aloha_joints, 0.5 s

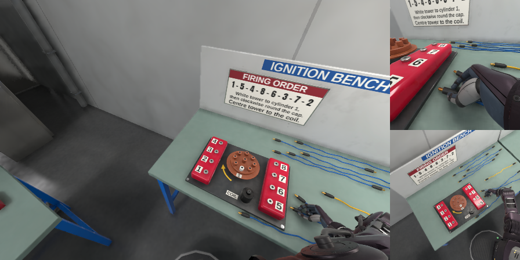R joints 12 62 -116 41 91 63 82, 228 -524 836, 45 50 -74, 74 -67 0, 1, tips 14 30 103, 14 51 104, 5 36 60, -8 34 54, -18 33 49. Torso joints 845. Base. Camera 129 -22 1568, 68 -15 -72, -22 -98 0
[0.203, 1.083, -2.027, 0.714, 1.586, 1.097, 1.435, 0.02, 0.014, 0.030, 0.103, 0.014, 0.051, 0.104, 0.005, 0.036, 0.060, -0.008, 0.034, 0.054, -0.018, 0.033, 0.049, 0.845, 0.000, 0.000, 0.000]

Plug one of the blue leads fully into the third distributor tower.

[0.189, 1.052, -2.023, 0.663, 1.587, 1.095, 1.458, 0.06, 0.012, 0.028, 0.105, 0.013, 0.052, 0.105, 0.005, 0.036, 0.063, -0.008, 0.034, 0.055, -0.017, 0.033, 0.050, 0.845, 0.000, 0.000, 0.000]
